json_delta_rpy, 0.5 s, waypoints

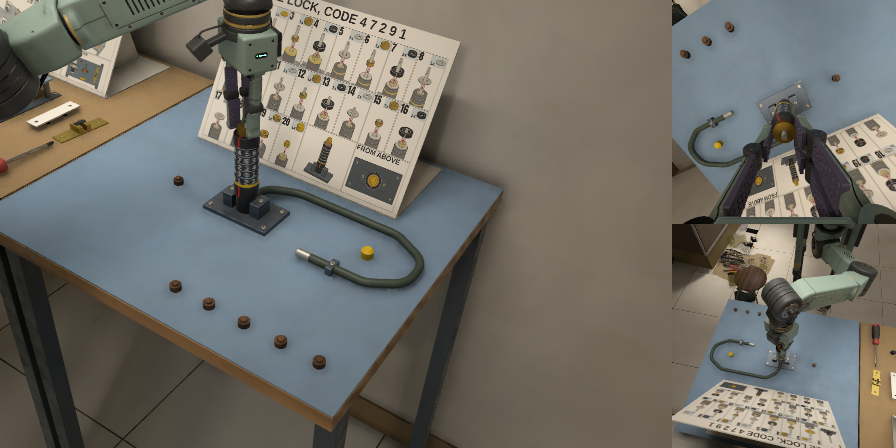R 797 -97 170, 0 0 -100, 44 90 0, 26. Base. Camera 80 -643 679, 70 37 -61, 52 -85 8

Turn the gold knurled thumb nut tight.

{"arm": {"position": {"x": 0.3, "y": 0.2, "z": 0.1}, "grip": 0.34}, "base": {"forward": 0.1, "left": 0.2, "turn_left": 0.0}}
